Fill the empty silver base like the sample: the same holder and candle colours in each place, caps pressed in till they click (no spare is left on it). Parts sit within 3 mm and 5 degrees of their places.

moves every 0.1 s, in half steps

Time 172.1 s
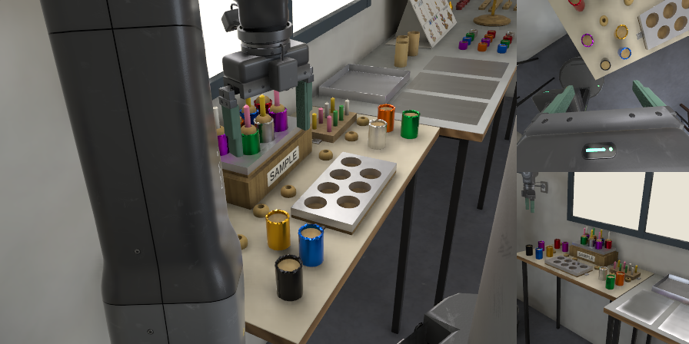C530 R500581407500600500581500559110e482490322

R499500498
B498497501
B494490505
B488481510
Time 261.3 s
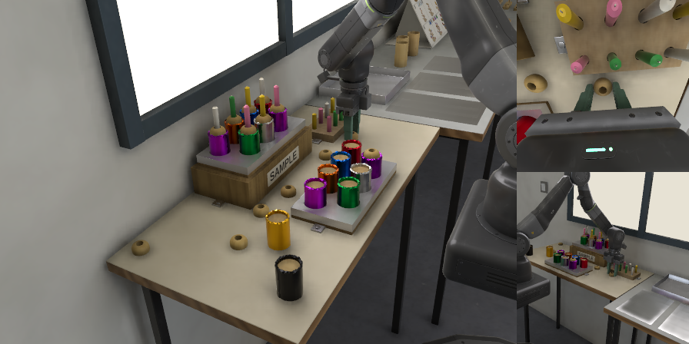C530 R554652547500600499553500585034e571519494

hold
hold
R499498498500500500492
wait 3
R501476496
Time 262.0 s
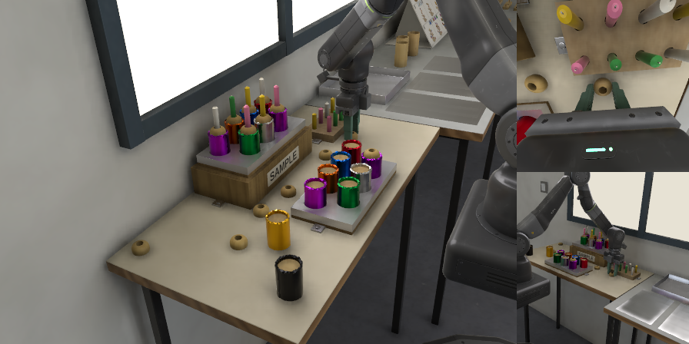C530 R554652547500600499553501585034e571519494

R500454487
R495440463
R491436439
R489442421
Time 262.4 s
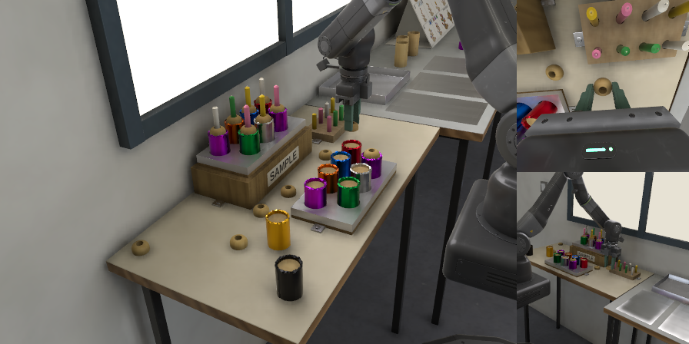C530 R553640540500600500553500585034e575511484

R487452411500500500500
R485460405
R485466405
R485472405
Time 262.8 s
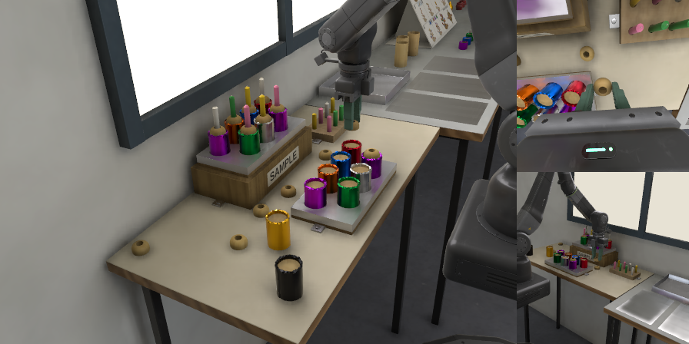C530 R550631521500600500553500585034e578502469

R487476409
R488486426
R492498448
R497502473
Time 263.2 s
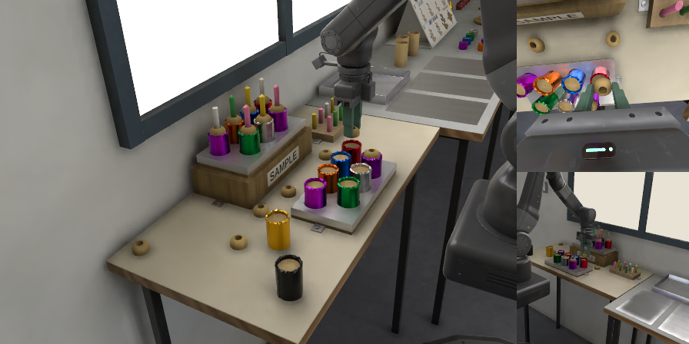C530 R547629505500600500553500585034e581498458

hold
hold
hold
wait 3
R500500500
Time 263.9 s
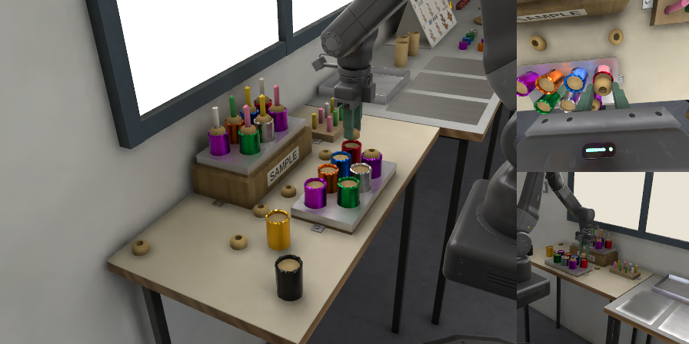C530 R547629504500600500553500585034e581498458

hold
hold
hold
R502510499
R502520499
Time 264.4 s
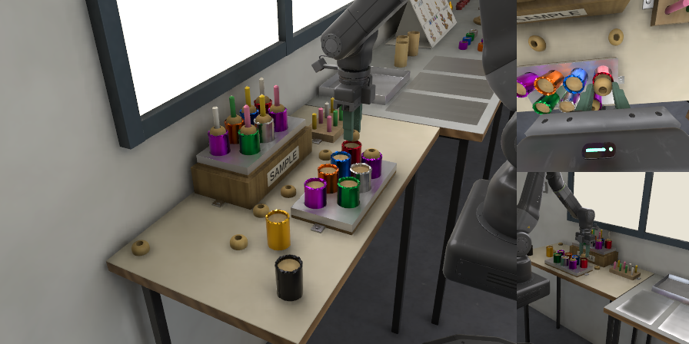C530 R547630504500600500553500585034e580498459

R502522499
R502516499
R502514499
R501514497
